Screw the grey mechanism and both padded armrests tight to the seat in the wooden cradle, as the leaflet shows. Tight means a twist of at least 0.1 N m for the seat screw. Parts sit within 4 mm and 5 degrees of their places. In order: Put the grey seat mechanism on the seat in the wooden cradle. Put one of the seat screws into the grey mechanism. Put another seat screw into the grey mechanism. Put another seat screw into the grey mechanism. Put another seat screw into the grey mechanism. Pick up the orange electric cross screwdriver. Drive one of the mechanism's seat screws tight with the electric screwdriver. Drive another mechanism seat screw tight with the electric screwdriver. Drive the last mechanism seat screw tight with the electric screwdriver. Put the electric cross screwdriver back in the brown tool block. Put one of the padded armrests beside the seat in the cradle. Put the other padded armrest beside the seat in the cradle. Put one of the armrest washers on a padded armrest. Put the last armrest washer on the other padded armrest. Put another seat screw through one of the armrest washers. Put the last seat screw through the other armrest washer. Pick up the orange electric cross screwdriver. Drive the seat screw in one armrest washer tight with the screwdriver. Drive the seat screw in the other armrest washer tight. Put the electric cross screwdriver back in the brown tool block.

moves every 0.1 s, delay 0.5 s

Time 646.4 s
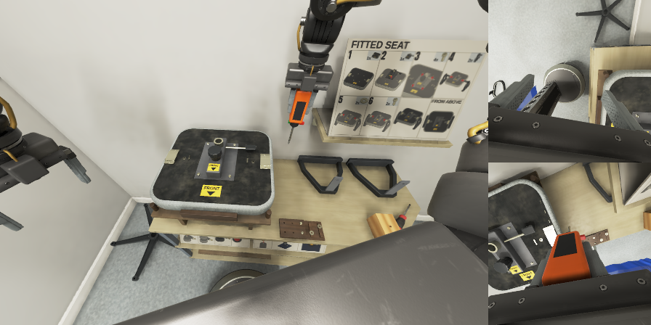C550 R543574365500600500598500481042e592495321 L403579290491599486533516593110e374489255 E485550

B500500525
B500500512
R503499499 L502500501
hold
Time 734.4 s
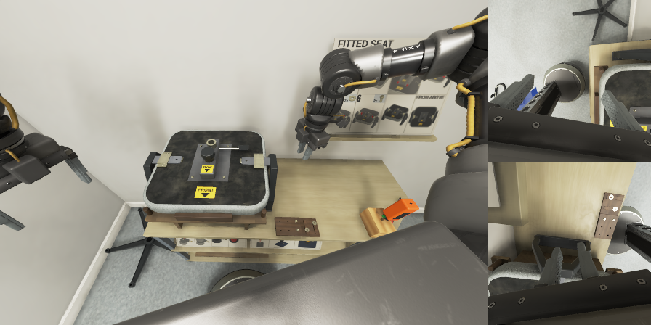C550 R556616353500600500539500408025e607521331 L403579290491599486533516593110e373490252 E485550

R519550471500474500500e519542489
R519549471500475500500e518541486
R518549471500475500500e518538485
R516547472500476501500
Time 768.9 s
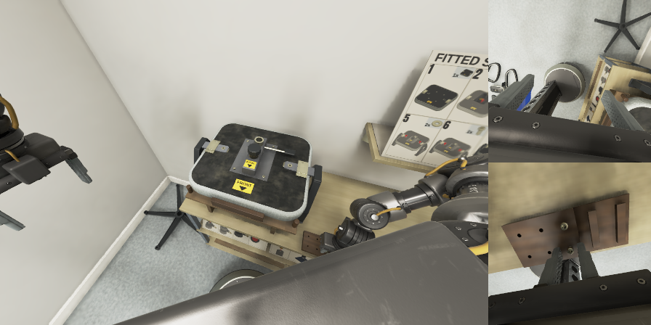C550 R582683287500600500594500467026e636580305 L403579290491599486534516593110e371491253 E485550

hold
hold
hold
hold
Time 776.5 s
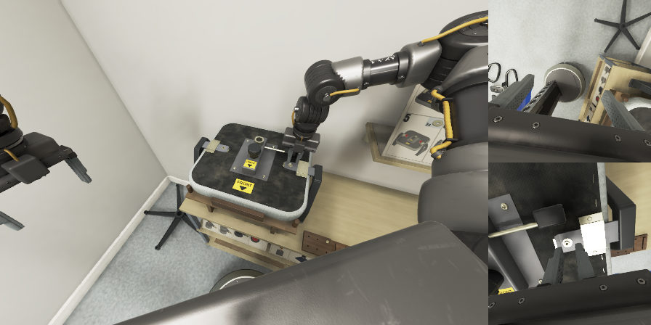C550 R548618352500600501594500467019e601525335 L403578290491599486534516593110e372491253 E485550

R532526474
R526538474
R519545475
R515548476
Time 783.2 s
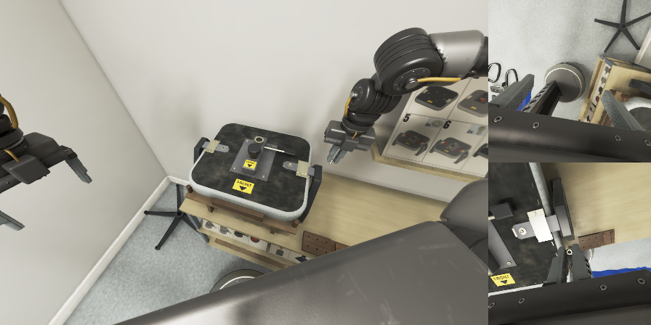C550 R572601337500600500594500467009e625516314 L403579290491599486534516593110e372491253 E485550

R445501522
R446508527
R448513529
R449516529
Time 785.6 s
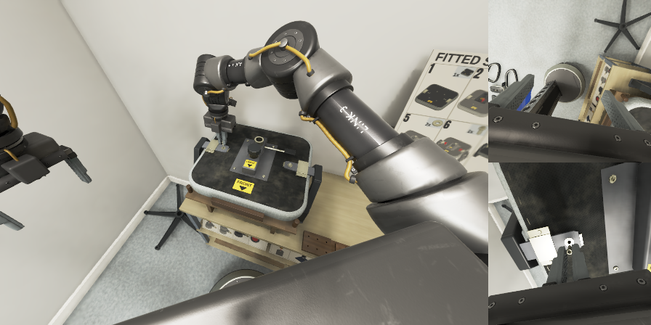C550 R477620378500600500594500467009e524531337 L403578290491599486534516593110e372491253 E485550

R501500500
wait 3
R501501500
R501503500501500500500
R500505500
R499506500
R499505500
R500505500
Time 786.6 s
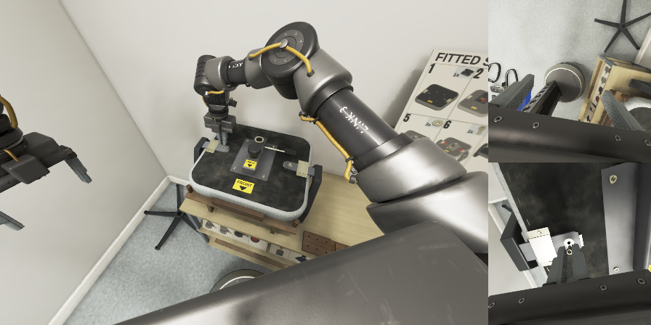C550 R478620378500600500594500467009e524531338 L403578290491599486534516593110e372491253 E485550

R500504500
R501505500
R500504499
R500504499
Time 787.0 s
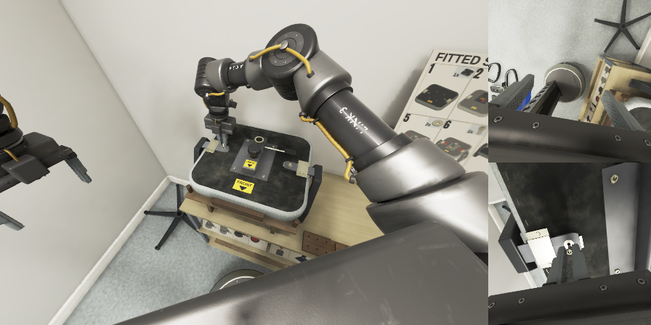C550 R478621378500600501594500467009e524532338 L403578290491599486534516593110e372491253 E485550

R500504498500500499500
R500504499
R500504499
R500504499
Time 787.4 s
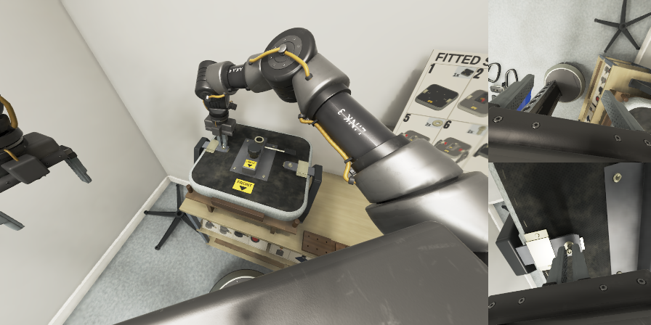C550 R478623378500600501594501467009e524533338 L403578290491599486534516593110e372491253 E485550

R500505499
R501505500
R500500500
hold
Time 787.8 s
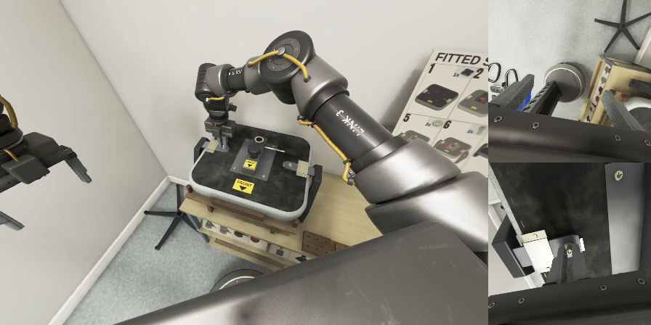C550 R478625377500600501594500467009e523534338 L403578290491599486534516593110e372491253 E485550

hold
hold
hold
hold
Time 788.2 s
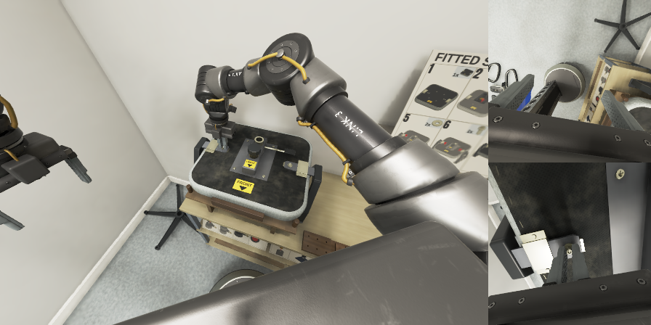C550 R477626378500600501594500467009e523535339 L403578290491599486534516593110e372491253 E485550

hold
R501500500
R501501500
R501502500
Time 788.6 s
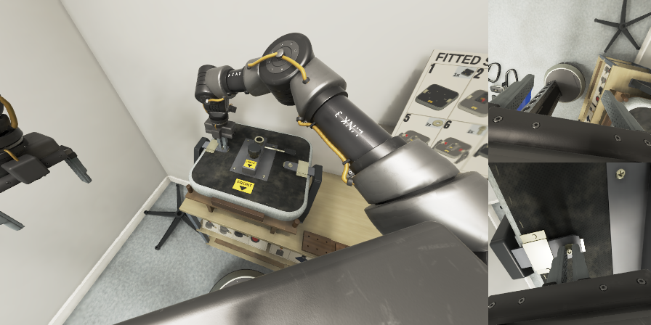C550 R478626377501600501594500467009e523535338 L403578290491599486534516593110e372491253 E485550

hold
R501502500
hold
R501501500
R501501500
R501502500
R501502500
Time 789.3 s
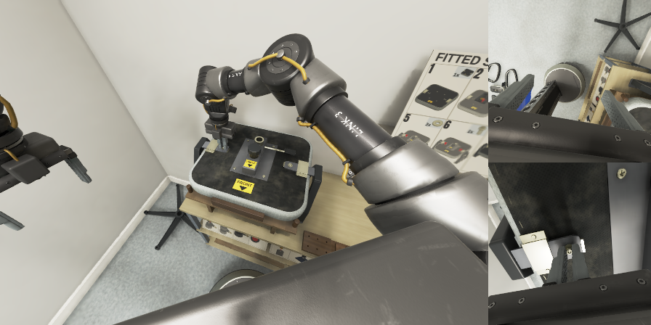C550 R478626377500600501594500467009e524535338 L403578290491599486534516593110e372491253 E485550

hold
hold
R502503500
R501503500
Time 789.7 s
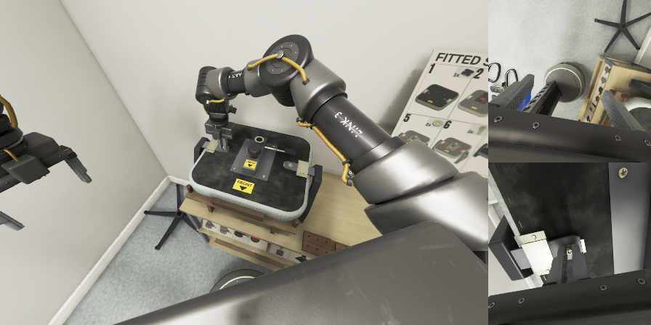C550 R477627377500600501594500467009e523535338 L403578290491599486534516593110e372491253 E485550

R501502500
hold
R502502501
R502502500
hold
R502503499
hold
R501502499
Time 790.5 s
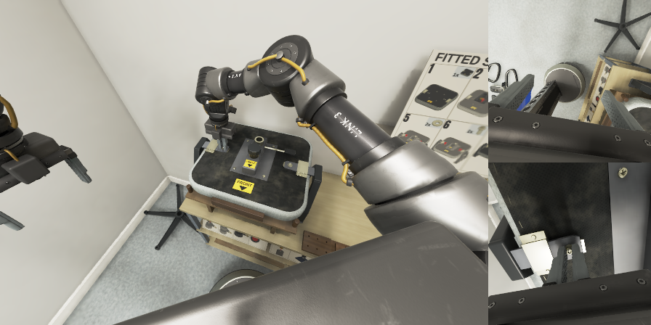C550 R477627377500600501594500467009e523535339 L403578290491599486534516593110e372491253 E485550

R500502499
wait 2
R500502500
R499503501
R500502501
hold
R501502502
R501503503
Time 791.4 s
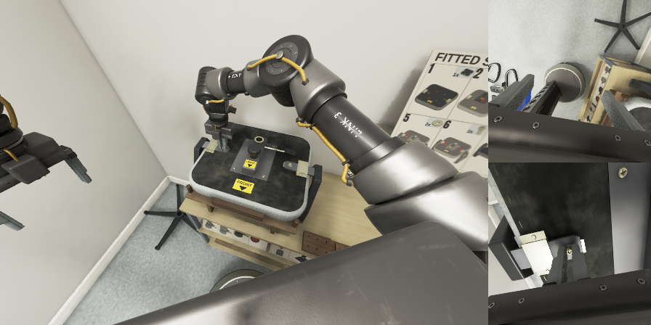C550 R477627377500600501594500467009e523535338 L403578290491599486534516593110e372491253 E485550

R501502502
R502502502
R503502502
hold
R503503501
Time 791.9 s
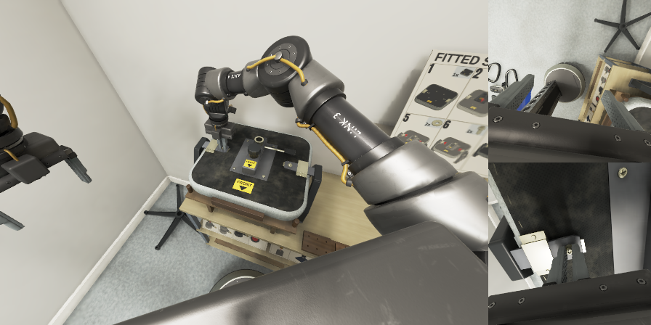C550 R477627378500600501594500467009e523536338 L403578290491599486534516593110e372491253 E485550

R504503500
R504502500
R504502499
R503503499
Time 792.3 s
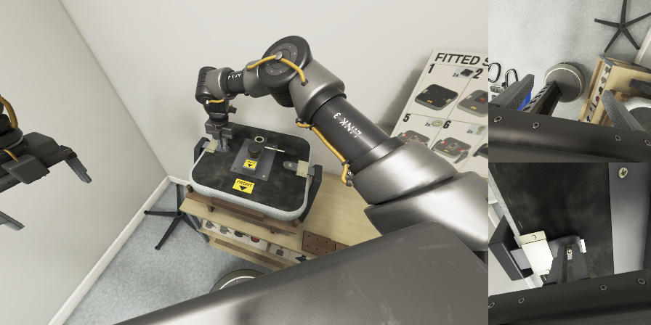C550 R478627378500600501594500467009e523536339 L403578290491599486534516593110e372491253 E485550

R502502499
R501502499
R500502499
R500503500
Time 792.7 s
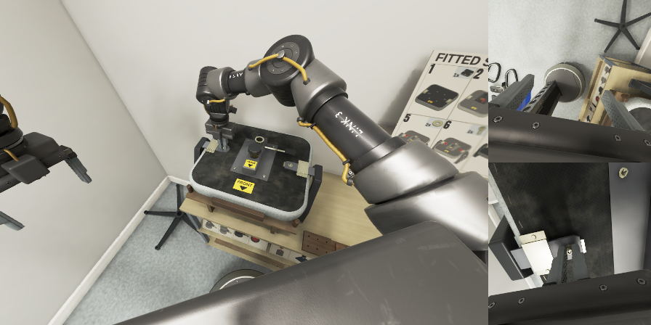C550 R478627377500600501594500467009e524535339 L403579290491599486534516593110e372491253 E485550

R499503500
R499502500
hold
hold
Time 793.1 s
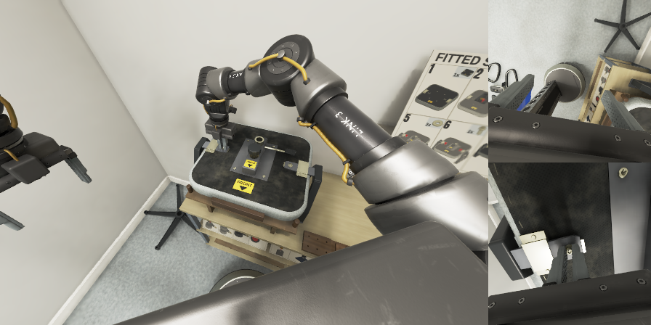C550 R477627377500600501594500467009e524535339 L403578290491599486534516593110e372491253 E485550

R498503500
R497502500
hold
R496502500
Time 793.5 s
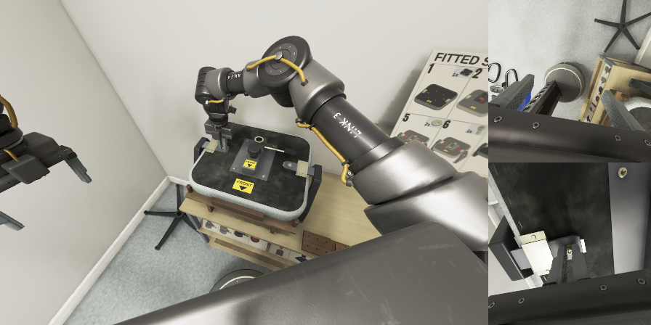C550 R477627378500600501594500467009e523536338 L403578290491599486534516593110e372491253 E485550

R495503501
R494502501
R499500500500500500500
hold
hold
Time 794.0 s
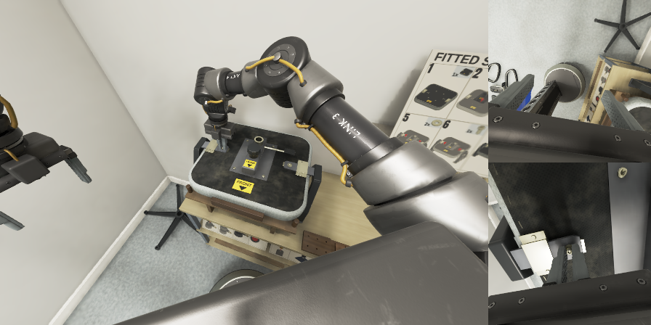C550 R477627377501600501594500467009e522536338 L403578290491599486534516593110e371491253 E485550

hold
hold
R498500500500500500510
hold
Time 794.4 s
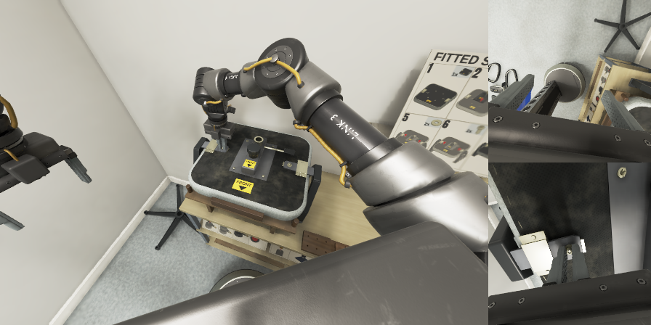C550 R477627378501600501594499467009e521536338 L403578290491599486534516593110e371491253 E485550

hold
hold
hold
R501500500
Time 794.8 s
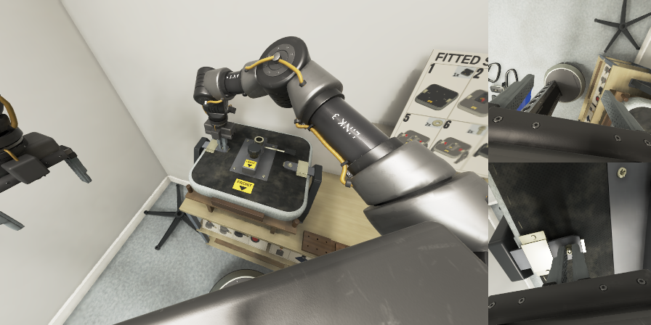C550 R477627377502600501594499467009e522536338 L403578290491599486534516593110e372491253 E485550

R502500500
hold
hold
R499491500
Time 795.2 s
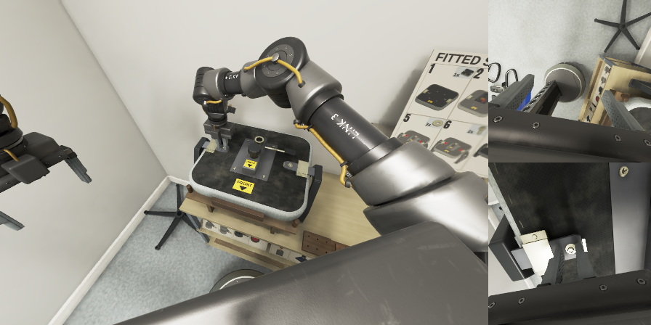C550 R477627377502600501594499467019e521536338 L403578290491599486534516593110e372491253 E485550

R500482500
R502473499500499501500
R507470496500498501540
R516466491500496500540
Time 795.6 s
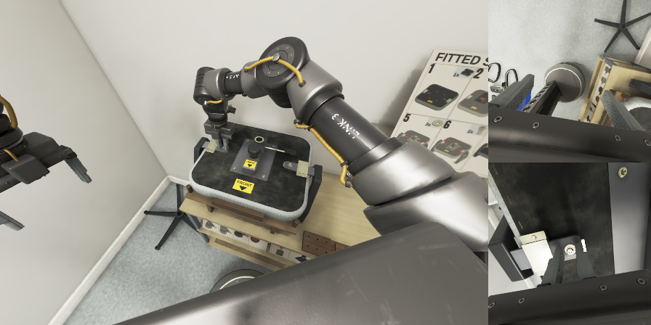C550 R477627377502600501594499467019e522536338 L403578290491599486534516593110e372491253 E485550

R527464485500494500540
R536465481500493500537
R542469478499492500500
R546476476499492500500
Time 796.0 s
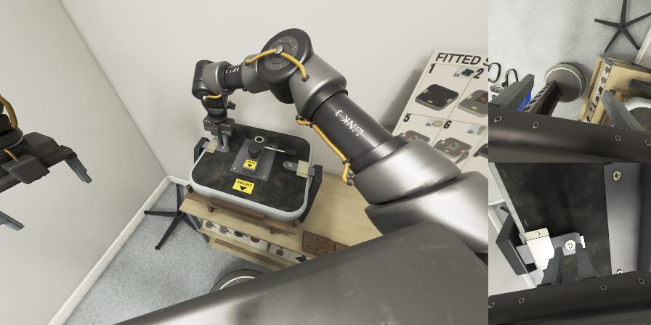C550 R477621377501600501594499467019e523532337 L403578290491599486534516593110e372491253 E485550

R548483475499493500500e556476498
R549489474499494500500
R550494474499494500500
R549497475499494500500
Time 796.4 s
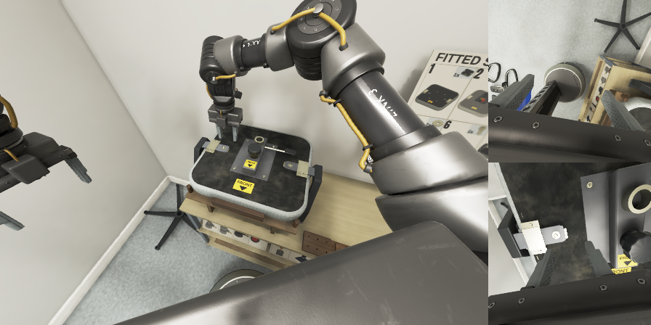C550 R486608372501600502596500474057e536519338 L403579290491599486534516593110e372491253 E485550

R548499476499494500500
R542500479499495499500
R534501482499496499500
R524500487500497500500
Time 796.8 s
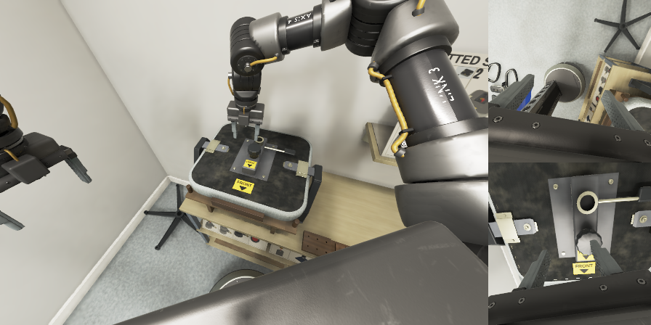C550 R504600363500600502599500483065e558510338 L403579290491599486534516593110e372491253 E485550

R516500491500498500500e517497494
R509500495
hold
hold
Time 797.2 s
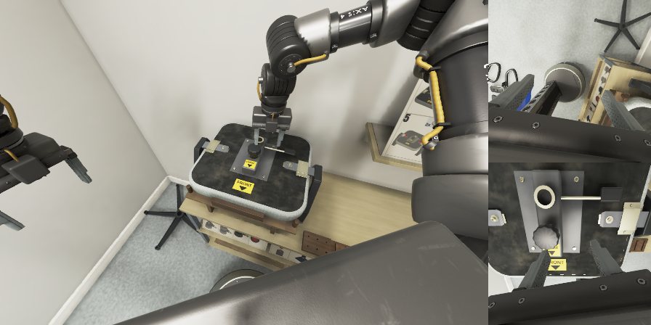C550 R522599354500600501600500491065e577508335 L403579290491599486534516593110e371491253 E485550

hold
B500500499
B500500493
B500500482
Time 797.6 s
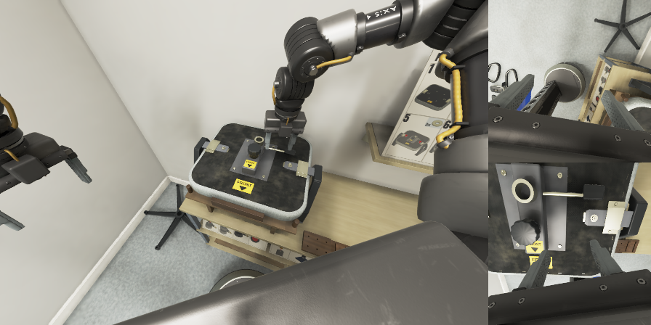C550 R529600350500600501600500494065e585507333 L403579290491599486534516593110e372491253 E485550

B500500469
L502499501 B500500457
R503501500 B500500446
L502500501 B500500437
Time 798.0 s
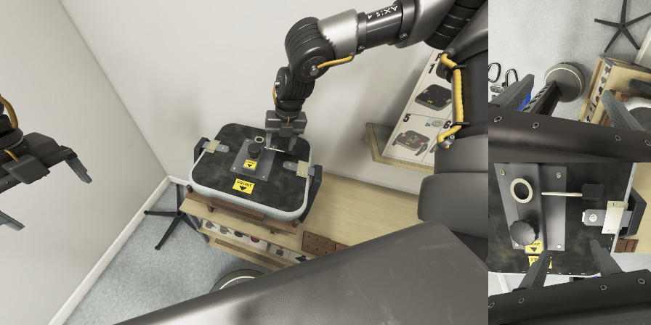C550 R530600350500600501600500494065e585507333 L403579290491599486534516593110e372491253 E485550

R502500500 B500500430
L501500500 B500500425
B500500421
B500500419
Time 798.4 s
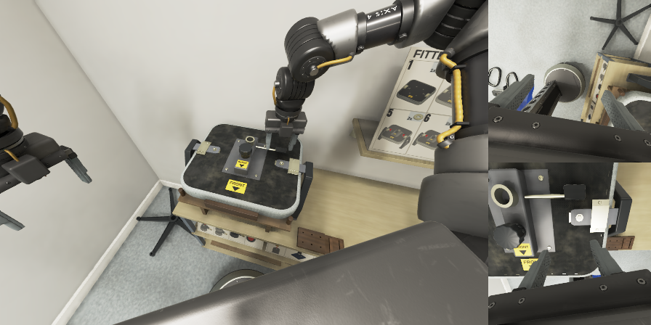C550 R530599350500600501600500494065e585507333 L403579290491599486534516593110e372491253 E485550

B500500421
L501499500 B500500426
B500500430
B500500439
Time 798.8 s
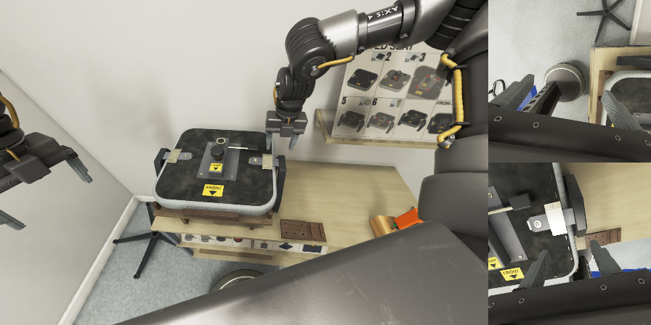C550 R530600350500600501600500494065e585507333 L403579290491599486534516593110e372491253 E485550

L499500499 B500500449
B500500459
B500500471
B500500485
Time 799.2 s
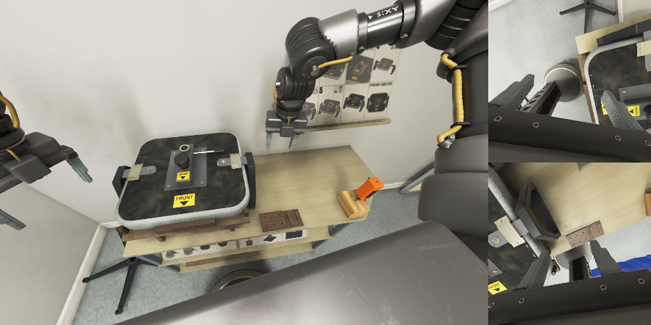C550 R530600350500600501600500494065e585507333 L403579290491599486534517593110e372491253 E485550

R498500500 L498500498
hold
hold
hold
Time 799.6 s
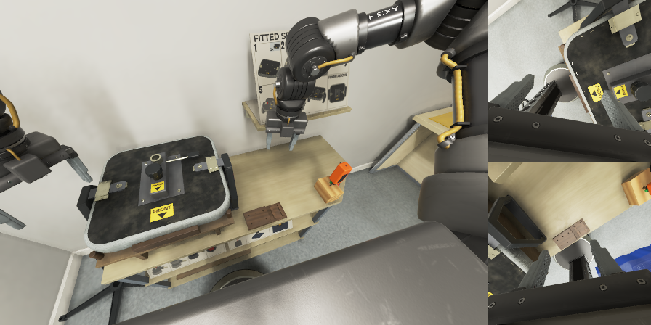C550 R530600350500600501600500494065e585507333 L403578290491599486534517593110e372491253 E485550

hold
R501500500
hold
hold
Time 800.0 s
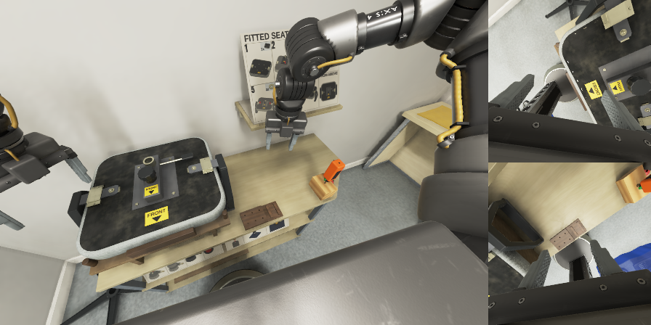C550 R530600350500600501600500494065e585507333 L403578290491599486534516593110e372491253 E485550

R509503501500498500500
R522507504500496500500
R538513507500494500500
R548516508500492500500
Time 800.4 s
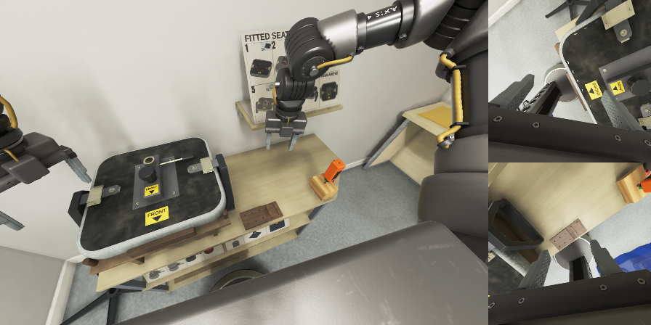C550 R530600350500600501600500494065e585507333 L403578290491599486534516593110e371491253 E485550

R555518509500491500500e544515488
R557519509499490500500e547522487
R557519510500490500500e547527486
R557519510500490500500
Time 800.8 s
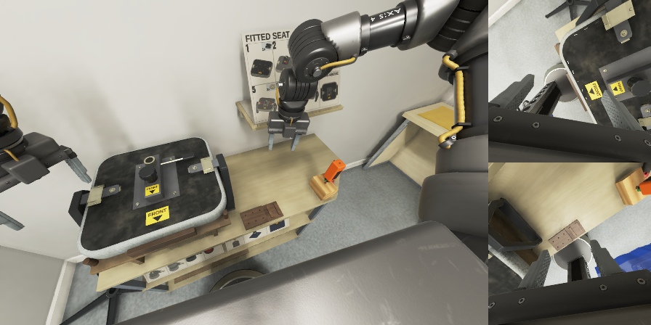C550 R534601351500600501600500496065e589508333 L403579290491599486534516593110e372491253 E485550

R558519510500490500500
R557519510500489500500
R556519509500490499500
R554518509500490499500
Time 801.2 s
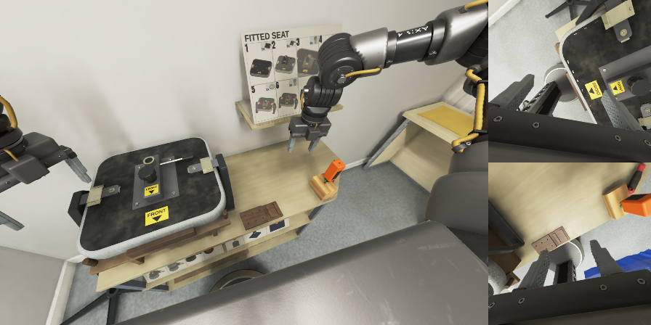C550 R553607354500600501600500508065e604515329 L403578290491599486534516593110e371491253 E485550

R548515508500491499500
R540513507500493500500
R529510505500495500500
R520507503500496500500
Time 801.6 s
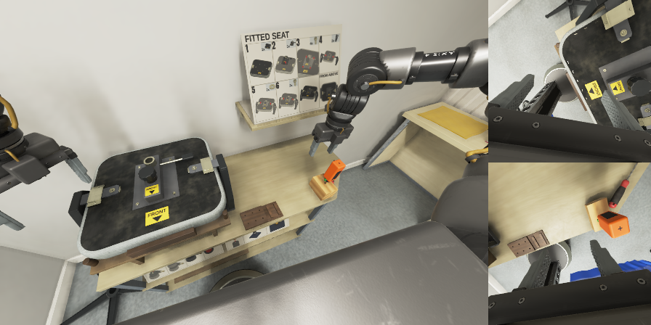C550 R575615358499600500598501522065e621525322 L403579290491599486534516593110e371491253 E485550

R510503502
hold
hold
hold
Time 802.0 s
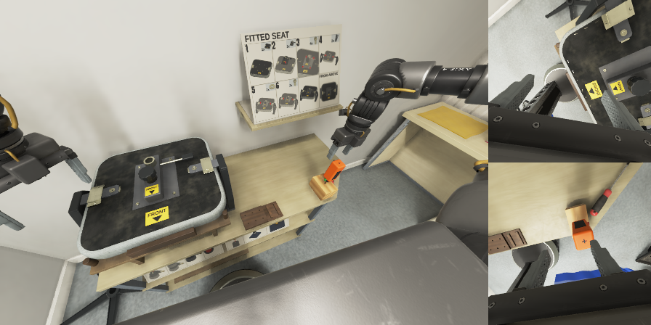C550 R594622361499600500594501534065e629531316 L403579290491599486534516593110e371491253 E485550

hold
hold
hold
R499500499
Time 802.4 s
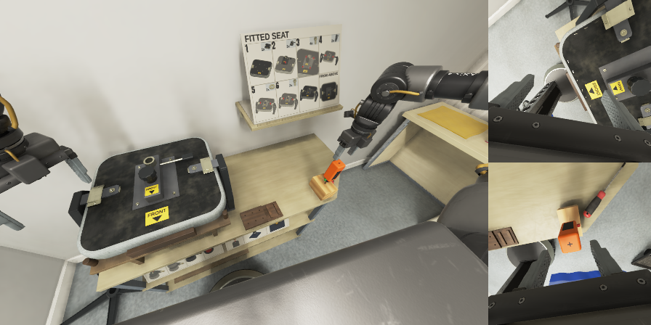C550 R600623362499600499593501537065e631533315 L403579290491599486534516593110e371491253 E485550

hold
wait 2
R501509498
R502520497501500499500e504516500
R502534496e504525502
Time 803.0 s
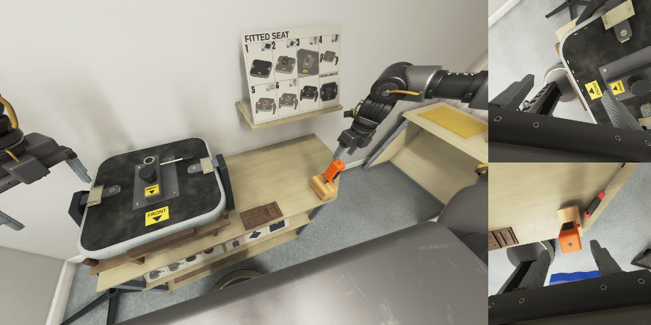C550 R600623362499600499593501537065e631533315 L403579290491599486534516593110e372491253 E485550

R502541497e503530503
R502542498e501528504
R501538499e498526505
R500531500e498520504
